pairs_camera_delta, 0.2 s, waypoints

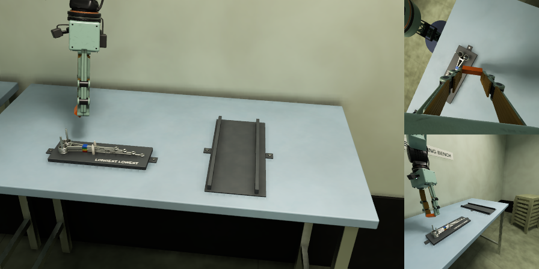R -346 -88 1317, -9 95 30, -26 -31 91, 61. Camera 746, 3 -85 -53

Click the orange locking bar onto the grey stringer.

position x=-4 y=+8 z=-13 rotation rx=-0.8 ry=-2.2 rz=+10.3 grip=-10
